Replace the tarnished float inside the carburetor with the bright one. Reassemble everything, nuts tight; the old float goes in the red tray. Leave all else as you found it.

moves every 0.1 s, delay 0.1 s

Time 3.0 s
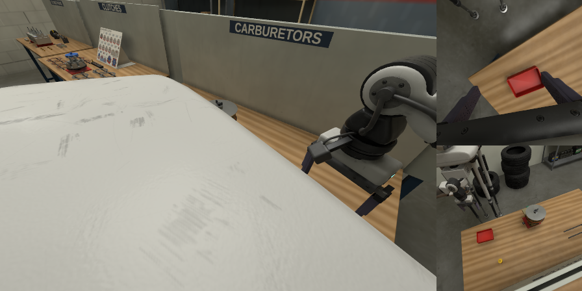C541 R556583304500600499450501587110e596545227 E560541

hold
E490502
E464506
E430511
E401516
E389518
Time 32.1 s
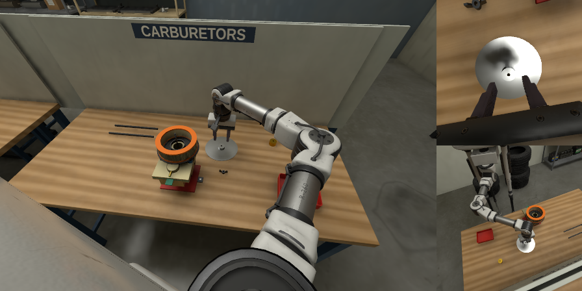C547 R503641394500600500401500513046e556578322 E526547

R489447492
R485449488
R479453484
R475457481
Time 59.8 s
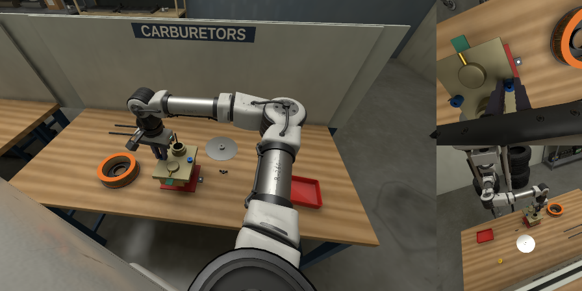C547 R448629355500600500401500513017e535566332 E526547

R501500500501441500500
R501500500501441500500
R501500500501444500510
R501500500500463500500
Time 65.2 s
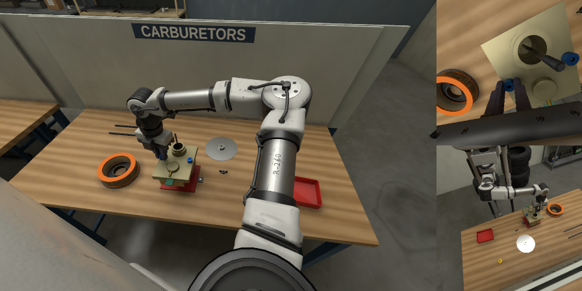C547 R448629355500600500599500487017e533555330 E526547

R501501500501440500500
R501501500501440500500
R501501500501441500500
R501501500501441500500
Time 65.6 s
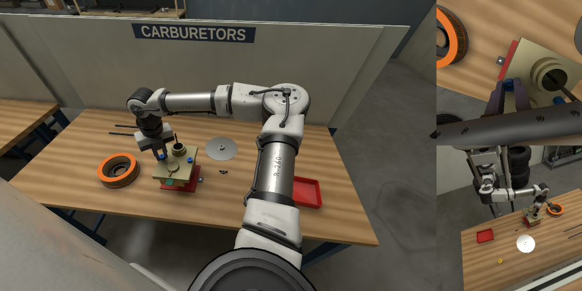C547 R448629356500600500576500565017e534559331 E526547

R501501500501440500500
R501501500501440500500
R501501500501440500500
R501501500501440500500
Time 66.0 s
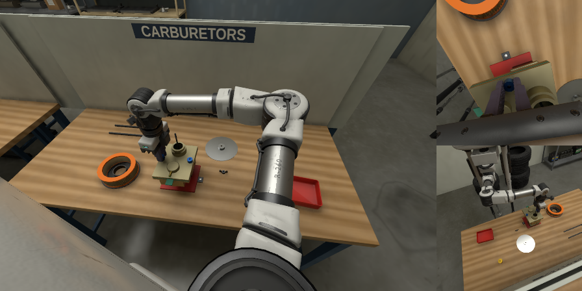C547 R448629355500600500503500600017e535562331 E526547

R501501500501440500500
R501501500501441500500
R501501500501441500500
R501501500501440500500
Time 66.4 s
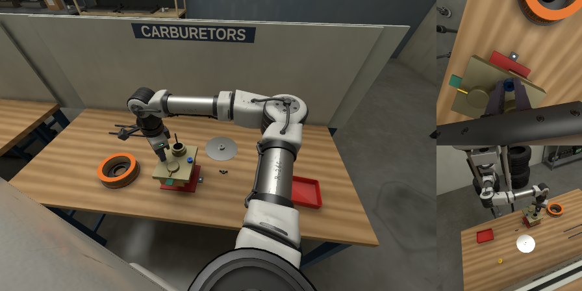C547 R448629355500600500435500576017e535565331 E526547

R501501500501440500500
R501501500501440500500
R501501500501441500500
R501501500501440500500
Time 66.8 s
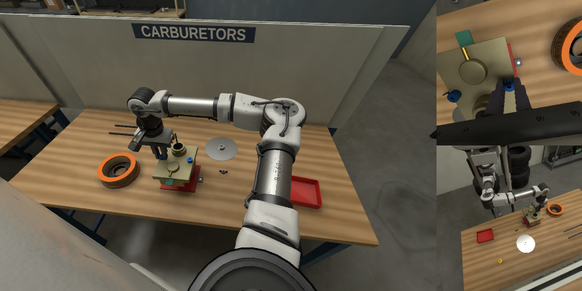C547 R448629355500600499400500503017e535567332 E526547

R501501500501440500500
R501501500501444500510
R501501500501464500500
R501501500501485500500
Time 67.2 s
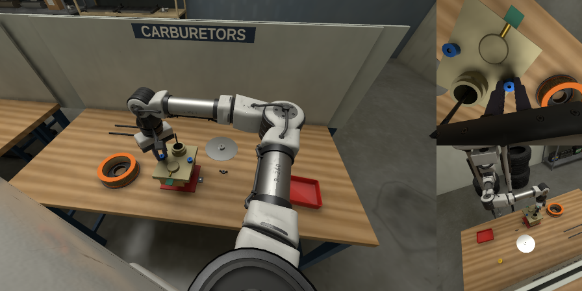C547 R448629355500600500430500429017e535569332 E526547

hold
R500500500500504500500
R500500500499524500500
R500500500499545500500e500500500
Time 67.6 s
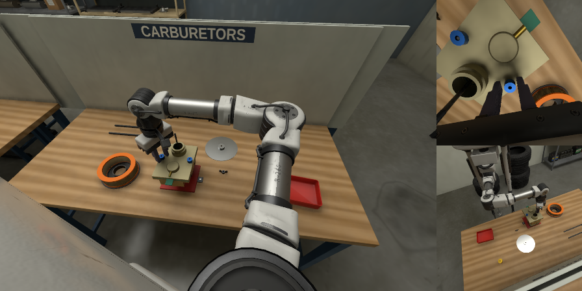C547 R449629355500600500439500421027e535569332 E526547

R499500500500557500500
R499500500500559500500
R500500500500559500500
R500500500499560501500
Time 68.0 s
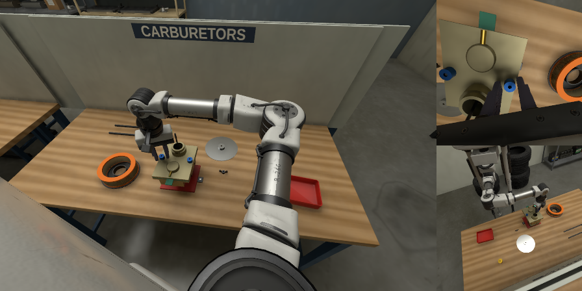C547 R448629355500600500400500490027e535568332 E526547

R500500500499560501500
R500500500499560500500
R500500500499560500500
R500500500500559500500e501496499
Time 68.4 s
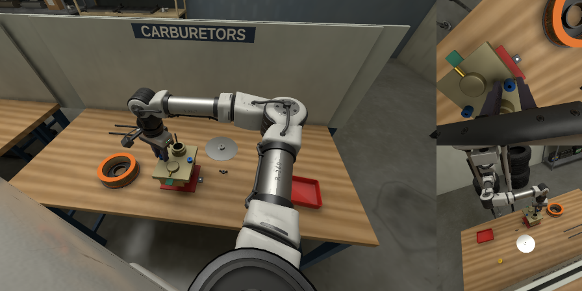C547 R448629355500600500426500568027e535565331 E526547

R500500500500559500500
R500500500499560500500
R500500500499560500500
R500500500499560500500
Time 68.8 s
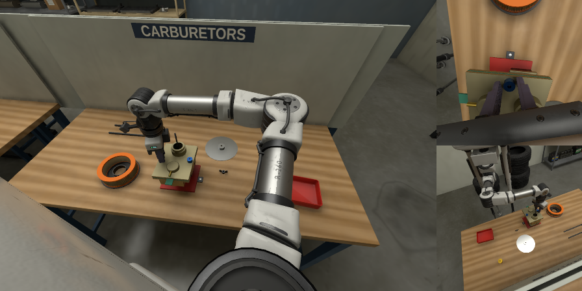C547 R448629355500600500501500600027e535562331 E526547

R500500500500559500500
R500500500500559500500
R500500500499560500500
R500500500499560500500
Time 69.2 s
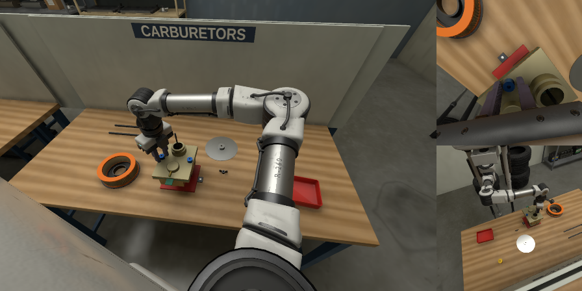C547 R449629355500600500567500574027e534559331 E526547

R499500500499560500500
R500500500500559500500e498493499
R500500500500560500500
R500500500500560500500
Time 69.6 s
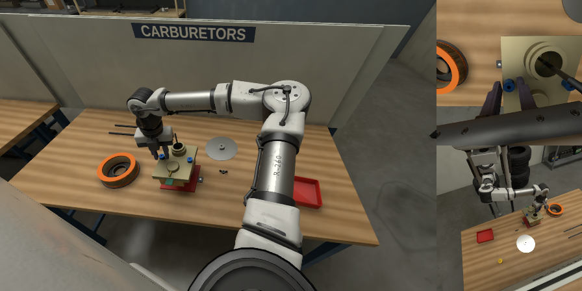C547 R448629356500600500600500499027e533556330 E526547

R500499500499560500500
R500500500499559501500
R500500500499559501500
R500500500500556500500
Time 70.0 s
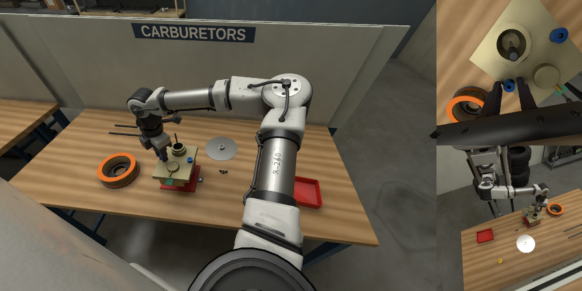C547 R449629355499600500558500419027e532550329 E526547

R500499500500537500500
R500500500500515500500
hold
hold
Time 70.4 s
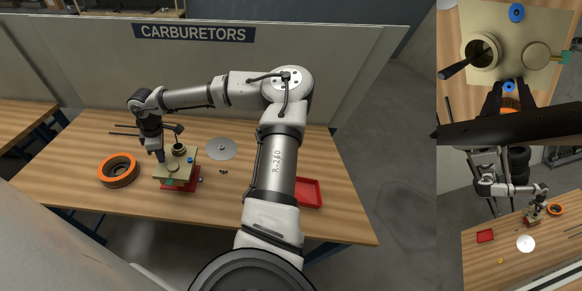C547 R449629355500600500519500402027e531547328 E526547

R500500500500500500473
hold
hold
hold
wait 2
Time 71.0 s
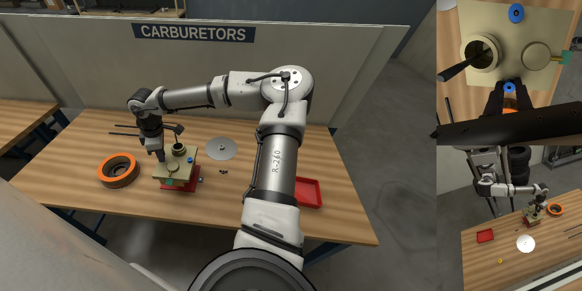C547 R449629355500600500519500402018e531547328 E526547

R500500500500496500500
R500500500500478500500
R500500500500457500500
R500499500500446500500
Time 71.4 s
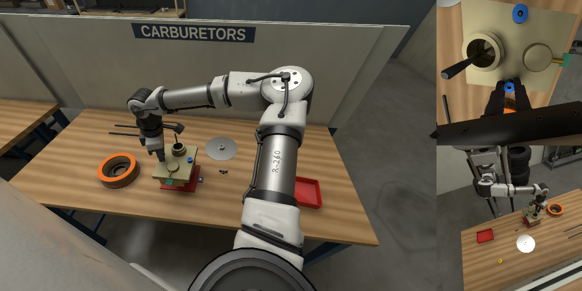C547 R449629356500600500530500405017e531548328 E526547

R500499500501443500500
R500499500501443500500
R500499500501443500500
R500499500501443500500
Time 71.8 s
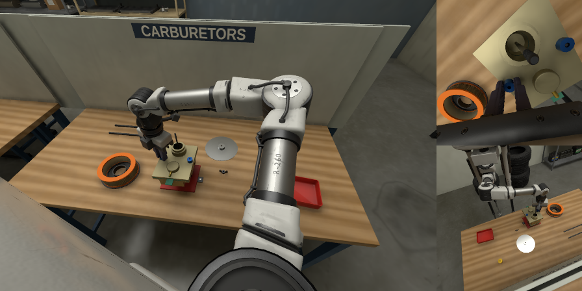C547 R449629355500600499588500453017e533553329 E526547

R500499500501443500500
R500499500501443500500
R501499500501443501500
R501499500501443501500
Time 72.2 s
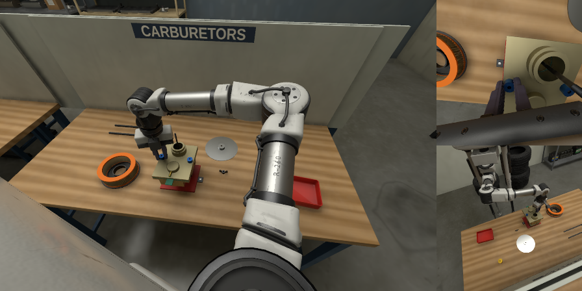C547 R448629356500600499595500530017e533557330 E526547

R501499500501443501500
R501499500501444500500
R501499500501444500500
R501499500501443500500
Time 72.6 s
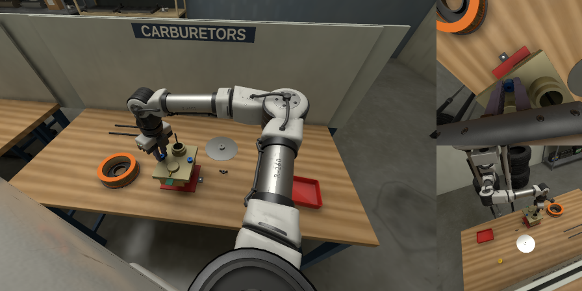C547 R448629355500600500536500593017e534562331 E526547

R501499500501443500500
R501499500501443500500
R501499500501443500500
R501499500501443500500
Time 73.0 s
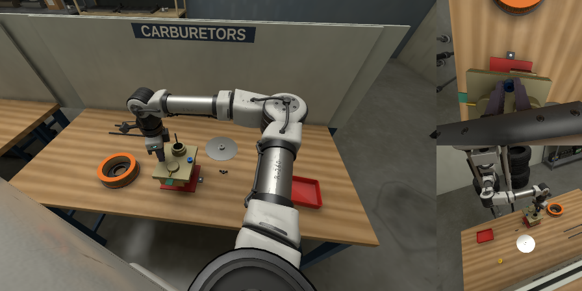C547 R448629355500600500467500595017e535564331 E526547

R501499500501443500500
R501499500501443500500
R501499501501443500500
R501499501501443500500
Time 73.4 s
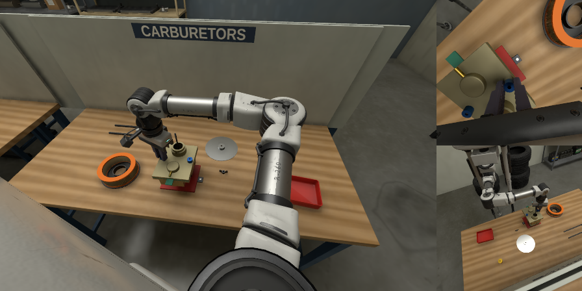C547 R448629355500600499406500533017e535567332 E526547

R501500500501447500500
R501499500500465500500
R501497500500486500500
hold
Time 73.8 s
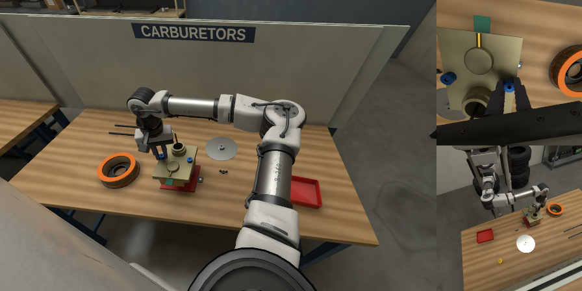C547 R448628355500600500404500473017e535568332 E526547

hold
hold
R500489500
R499477500500501500500
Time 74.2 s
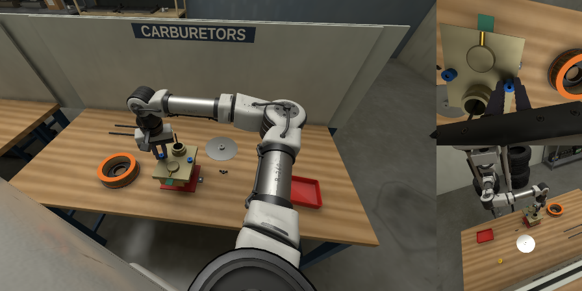C547 R448628355500600500404500473017e535568332 E526547

R493464497500503500500
R485458493500506500500
R471460489500507500500
R461469485500508500500
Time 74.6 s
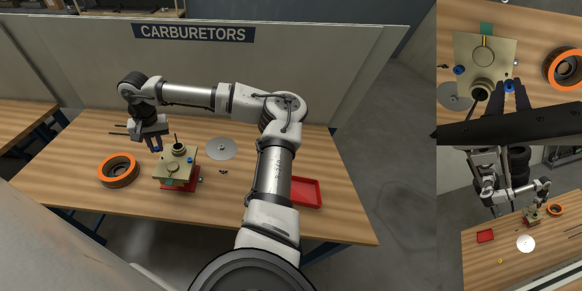C547 R446615354500600500403500477017e532561331 E526547

R452481481499508500500
R452493481500508500500
R464518486500507500500
R480540493500507500500
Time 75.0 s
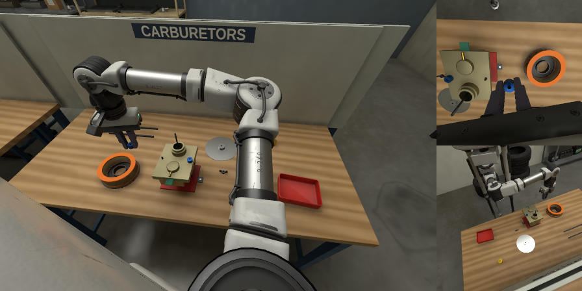C547 R428606348500600500401500489017e516555334 E526547

R493554498499508501500
R497557499500508501500
R500558500500508500500
R500557500500507500500
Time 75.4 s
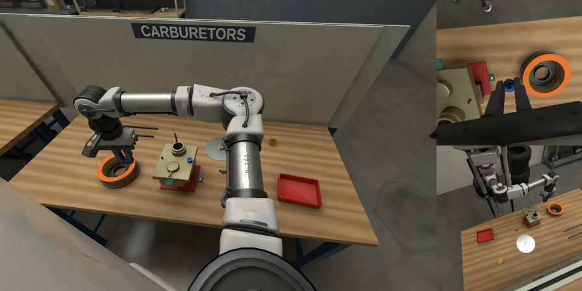C547 R423628346500600500400500501017e511566336 E526547

R500557501500508500500
R500554500501507500500e498531502
R500545500500505500500e497525501
R500534500500503500500
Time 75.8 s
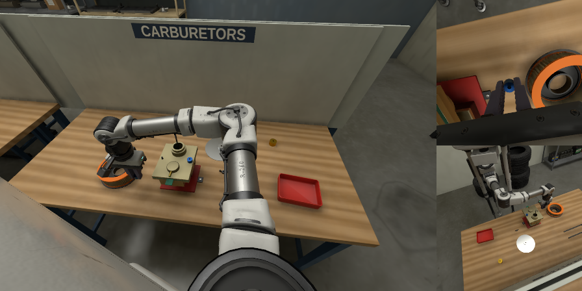C547 R423649346500600500400500510017e511576337 E526547

R501522501
R500513500
R500507500
R500504500500500501513
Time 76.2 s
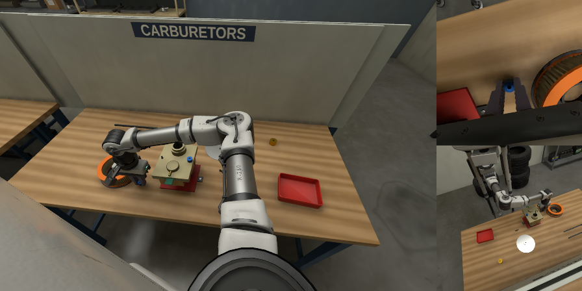C547 R423658346500600500401500513017e510580337 E526547

hold
hold
hold
hold
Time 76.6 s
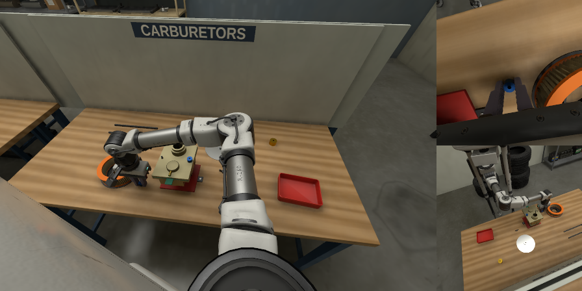C547 R423659346499600500401499513030e510581337 E526547

hold
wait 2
R500487500500504500500
R500472500500510500500
R500457500500526500500
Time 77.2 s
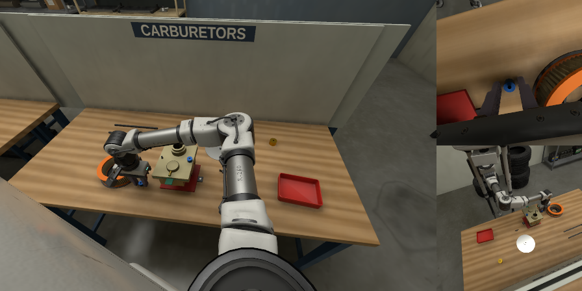C547 R423656346499600500401499516030e511578337 E526547

R500449500499541499497
R500443499499550500500
R500442499499552500500e501472498
R500442499499552500500e502469496
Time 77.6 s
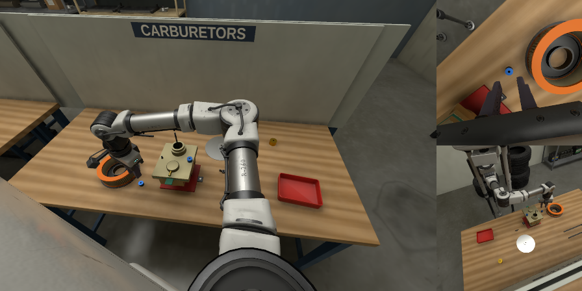C547 R423635346500600500426500567027e512567336 E526547

R500442500499552500500e499467495
R500442500499553499500
R502442500499553500500
R513452501499553500500
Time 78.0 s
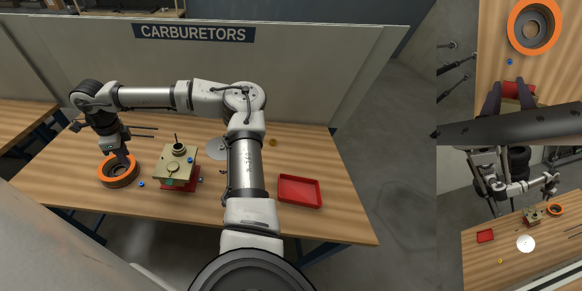C547 R423612346500600500491500600027e512553334 E526547

R527464504500552500500
R542486507499552499500e538490491
R551505508499552500500e547504492
R555517509499553500500e551506489
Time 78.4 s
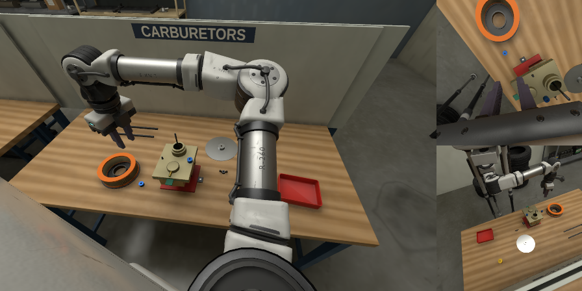C547 R435601348500600500560500580027e526548330 E526547

R556518509499553500500e551499483
R555517508499553499500e547496480
R555518508499552499500e545505481
R553522508499552499500e543513482
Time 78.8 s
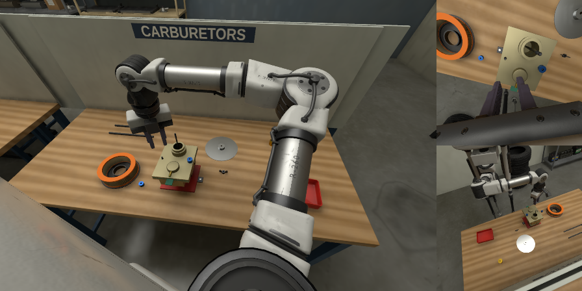C547 R458608351500600500598500518027e546548322 E526547

R548526507500550500500e538513482
R531528505500539500500
R514527502500526500500
R503518501500512499500
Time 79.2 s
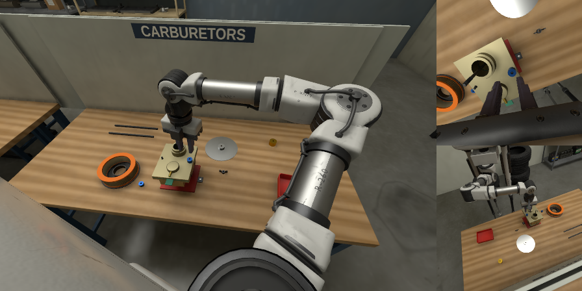C547 R473617353499600500592501462027e556552317 E526547

R501507501500504499500
R500500500
hold
R500500500500500500500
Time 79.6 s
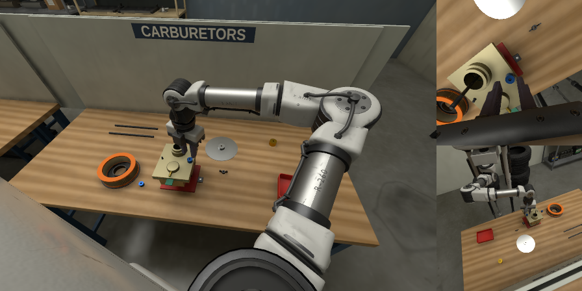C547 R474621353500600500588500452027e556552317 E526547

R499503498500503500500
R499506497500507500500
R499513497
R500518499500503500500
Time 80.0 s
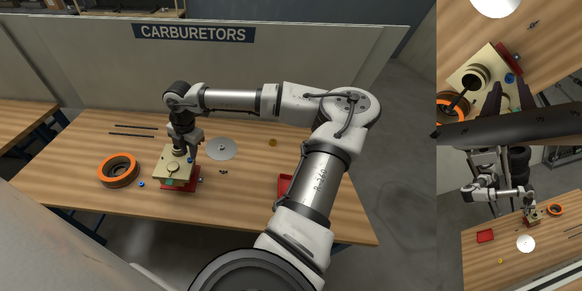C547 R474623352500600500585500447027e556553317 E526547

R500518500
R500513500
R499507500
R500504500
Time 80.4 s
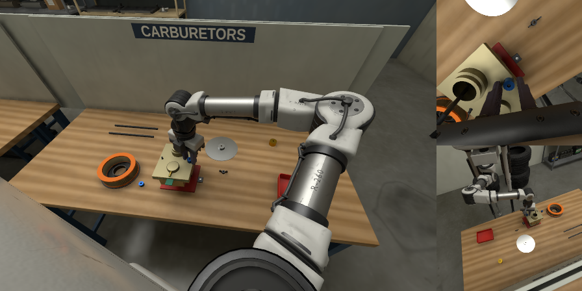C547 R474629352500600500584500446027e556555318 E526547

hold
hold
R500500500500500500473
hold
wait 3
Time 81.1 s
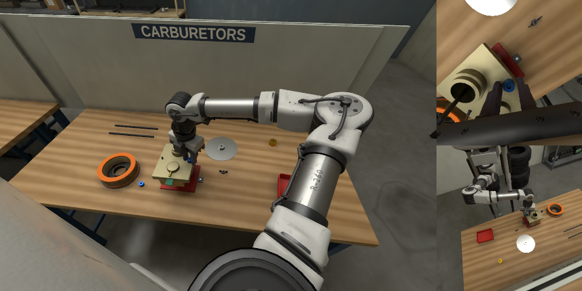C547 R474630352500600500584500446027e556556318 E526547

hold
R500500500500496500500
R500500500500477500500
R500500500500456500500
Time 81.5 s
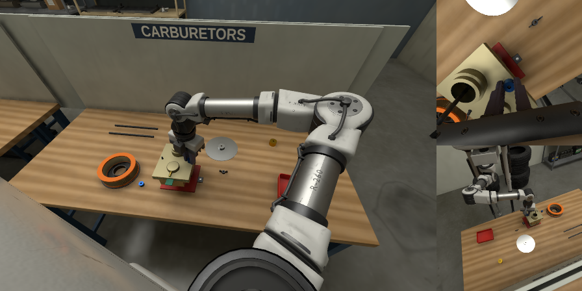C547 R474630352500600500585500447018e556556319 E526547

R500500499500443500500
R500500499501441500500
R500500499501441500500
R501500499500441500500
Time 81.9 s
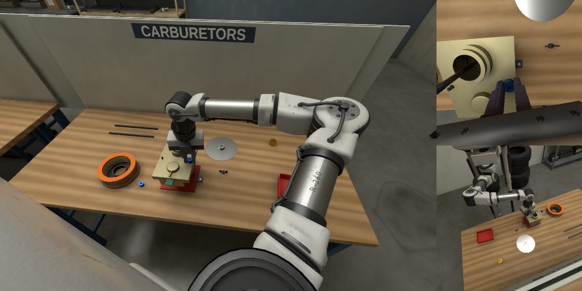C547 R474630352500600500597500524017e557560319 E526547

R501500499500441500500
R501500499500441500500
R501500499500441500500
R501500499500441500500
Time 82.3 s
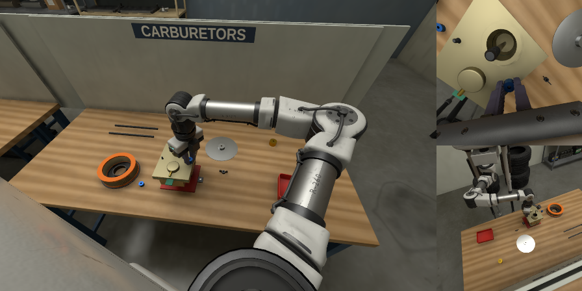C547 R474630352500600500548500588017e557563319 E526547

R501500500501441500500
R501500500501441500500
R501500500501441500500e502509500
R501500500501441500500
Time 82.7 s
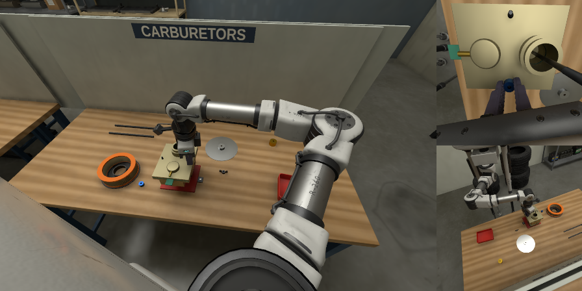C547 R474630352500600500478500597017e558565320 E526547

R501500500501441500500
R501500500501441500500
R501500500501441500500
R501500500501441500500
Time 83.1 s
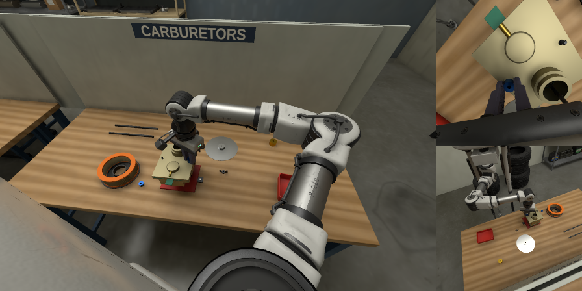C547 R474630352500600499413500549017e558568320 E526547

R501500500501441500500
R501499500501441500500
R501499500501441500500
R501499500501445500510
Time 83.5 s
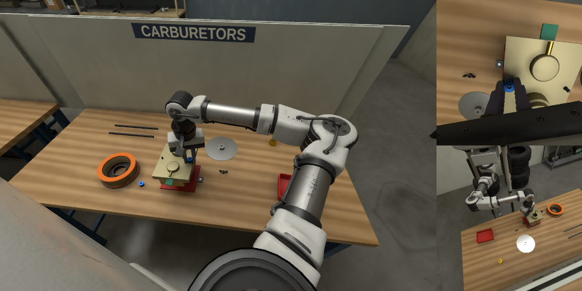C547 R474630352500600499405500470017e558570320 E526547

R501500500501464500500
hold
hold
R501500500500500500500
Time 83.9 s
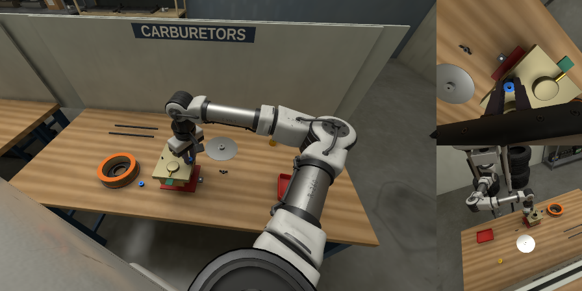C547 R474630352500600500433500426024e558571320 E526547

hold
R500499500500504500500
R500500500500524500500
R500500500500545500500e500499500
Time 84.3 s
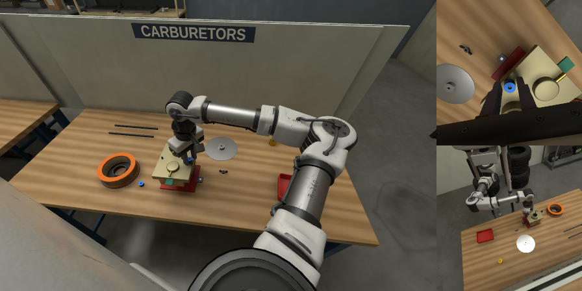C547 R474629352500600500432500427027e558571320 E526547

R500500500500557500500
R499500500500559501500
R500500500500559501500
R500500500499560500500
